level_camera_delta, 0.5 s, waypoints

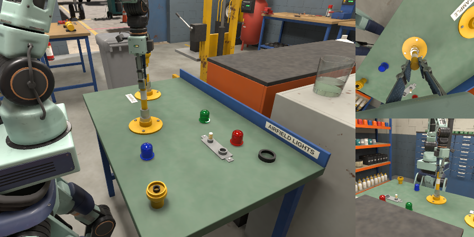R -141 330 886, 1 100 0, 8 0 100, 24. Base. Camera 1335, 0 49 87, 100 0 0

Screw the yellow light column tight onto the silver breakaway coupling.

R500500501502624501476 B500500500
